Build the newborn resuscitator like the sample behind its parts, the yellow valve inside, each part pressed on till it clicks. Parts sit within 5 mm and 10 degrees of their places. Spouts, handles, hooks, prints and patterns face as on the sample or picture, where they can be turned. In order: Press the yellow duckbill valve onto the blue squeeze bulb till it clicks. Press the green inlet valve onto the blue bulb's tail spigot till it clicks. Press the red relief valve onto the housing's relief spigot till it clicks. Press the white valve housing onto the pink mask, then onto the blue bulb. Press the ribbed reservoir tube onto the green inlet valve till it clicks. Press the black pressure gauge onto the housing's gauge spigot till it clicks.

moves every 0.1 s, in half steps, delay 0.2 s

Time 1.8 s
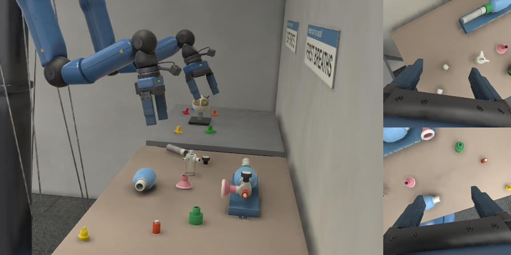C513 R479583637522597491473497404094e398555672 L518581754541588476433512427094e421558785

hold
B502497500
B507490500
L500500498 B514481500
B520472500
B525465500
B529460500
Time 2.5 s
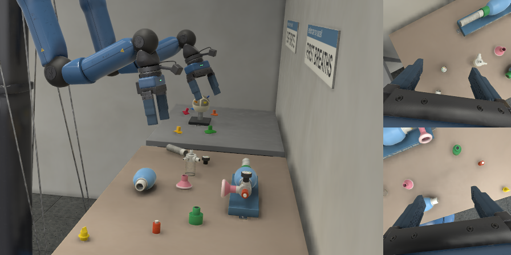C513 R480582632522597491473497404094e400555668 L520580749542588475433511427094e423558780

B531458500
B530458500
B528460500
B525465501
B521471501
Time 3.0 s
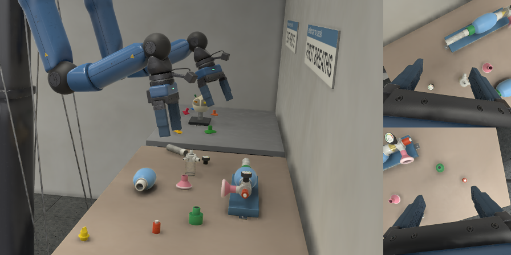C513 R491584603521597492473498404094e409555642 L530581721541588476433512427094e432558755

B515479500
B509488499
hold
hold
hold
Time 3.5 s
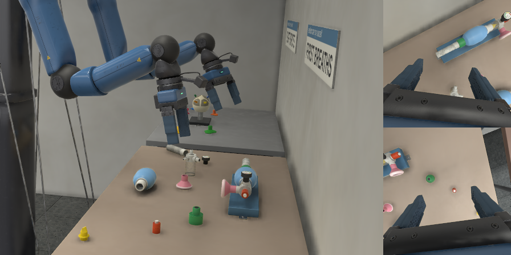C513 R496584589521597492473498404094e415555626 L536581706541588477433512427094e438558738

hold
hold
hold
hold
hold
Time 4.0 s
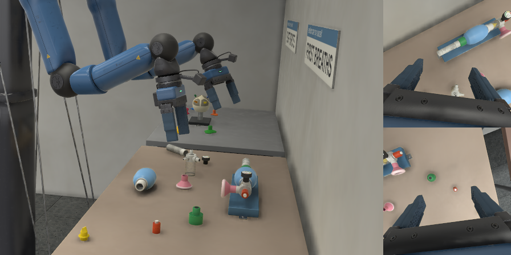C513 R495583591522597491473497404094e415555626 L535581709541588476433512427094e438558738

hold
hold
R480512494500500498496 L473514490500510502500
R461530485500502498489 L446532473502522504500
R444542477500504498500 L427544462504530504500
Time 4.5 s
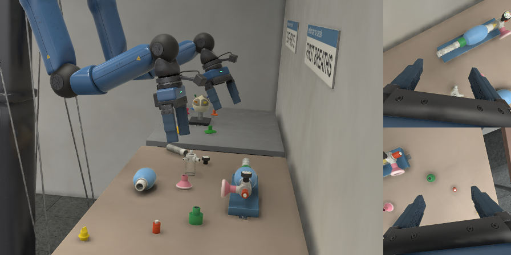C513 R495583590522597491473497404094e415555626 L535581708541588476432512428094e438558738

R434546474498504496482 L415548457503534506500
R430550476498502496500 L409552458503534506500
R432550476500502496493 L409552460503536506500
R432552476500504496500 L411554462503536506500
R432552476498504496493 L411554460503536508500
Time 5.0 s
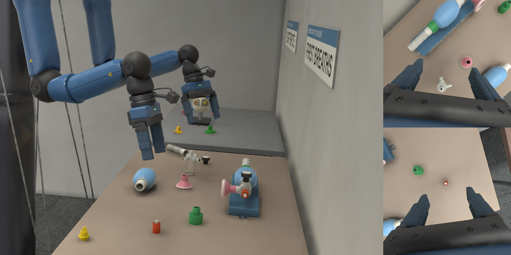C513 R478596584525596491471498404069e400559630 L513594697528591468413510451094e424561740

R432552474498504496500 L411554458503536508500
R432552472498504496493 L411552460503536506500
R432552474 L411552460503536506500
R432550476500502496493 L411554460503536508500
R432552474500504496500 L415556463501534508500
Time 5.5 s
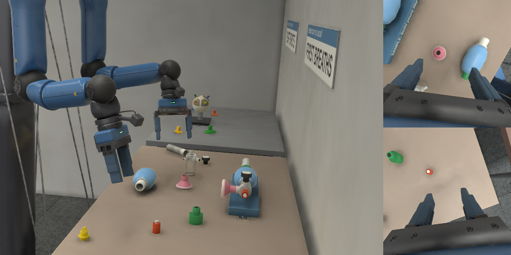C513 R460611577528595489467499406055e386562637 L488609687511593466401505484094e412562744

R434554474498504498494 L425558467501532506500
R440556477498504498500 L448560473502522504500
R450558480498504496500 L473556482
R471556485 L491534491
R489548491
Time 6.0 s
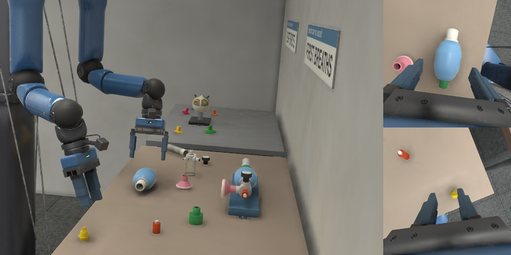C513 R442626571531594488464500407042e381562644 L469625678497594467401500511094e408561747

R498528496
hold
hold
hold
hold
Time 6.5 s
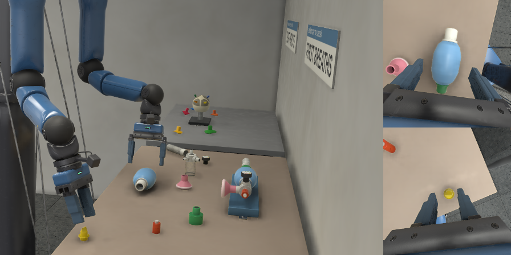C513 R439634569532594487464500407042e381562644 L468628677497594467401500511094e409562747

hold
R502512498 L501522494
R504524496 L501544490
R506528497 L499554488
R504526496502500502500 L499556488
R502524498 L501550490
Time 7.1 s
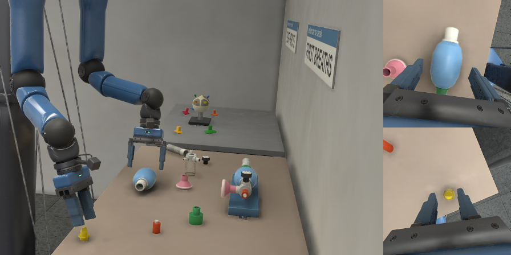C513 R439637569532594487464500407042e382562643 L468633676496594467401500511094e410562746

R504520498500500500460 L501538492500500500465
R502514498500500500460 L501522494
R500506498500500500460 L498512498
R500502500500500500464
hold
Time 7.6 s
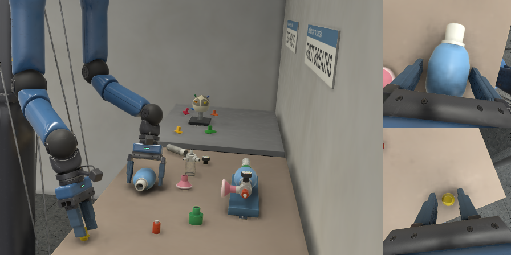C513 R441643568531594488464500407036e383562640 L468645674496594467401500511094e414562743

hold
hold
hold
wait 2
R501474506504498496500 L502474498494504501500
R507448515513498493500 L505450492486506503500
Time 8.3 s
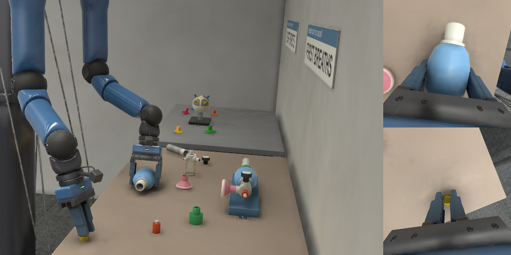C513 R441643568531594488464500407016e384562639 L468645673496594467401500511074e414562743

R523444540521496490500 L516448479476508504500
R537450563527494488500 L527458466469512505500
R546456576531494487500 L538462459467512505500
R549458581533494485500 L540466457467512505500
R549460583533492485500 L542468455465512505500
